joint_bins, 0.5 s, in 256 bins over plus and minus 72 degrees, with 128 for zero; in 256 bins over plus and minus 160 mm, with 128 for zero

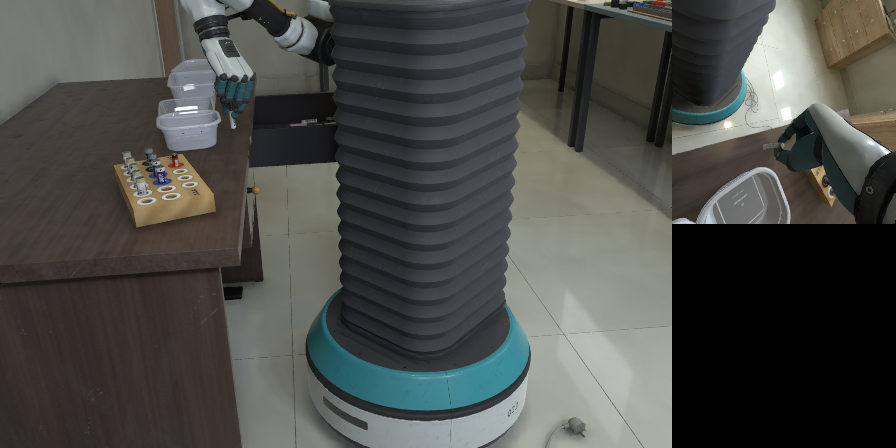R joints 3 11 124 39 -113 -75, 349 -211 816, 12 -21 -97, -3 98 -21, 0, tips 15 37 124, 16 57 125, 6 45 63, -10 43 56, -22 42 51. Torso joints 343. Base. Camera 1106 797 1141, -65 -63 -42, -68 73 -3

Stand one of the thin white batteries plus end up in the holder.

165 118 84 143 130 100 0 128 128 128 128 128 128 128 128 128 128 128 128 128 128 128 128 128 128 128
